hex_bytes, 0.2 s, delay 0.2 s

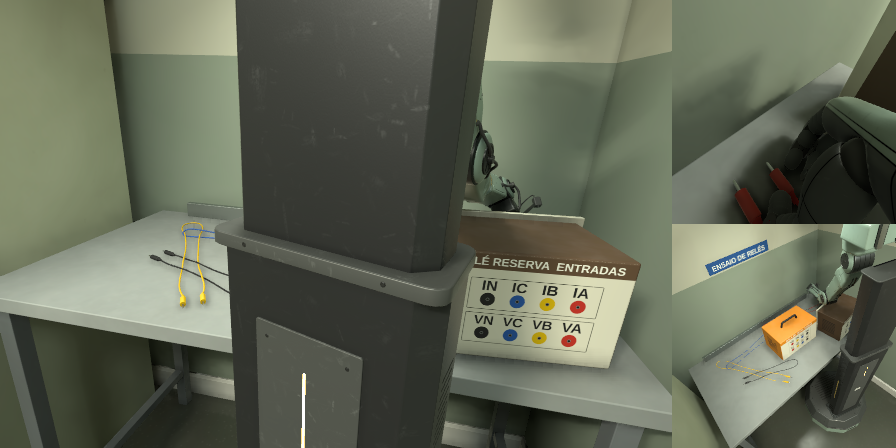R 541 421 862, 34 94 3, 10 0 -100, 15, tips 22 33 129, 23 80 130, 8 53 90, -13 48 79. Base. Camera 1271, 1 31 95, 100 -4 0

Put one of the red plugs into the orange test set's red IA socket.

800800800800800800DE6800800800800800800800800800800800800800800800
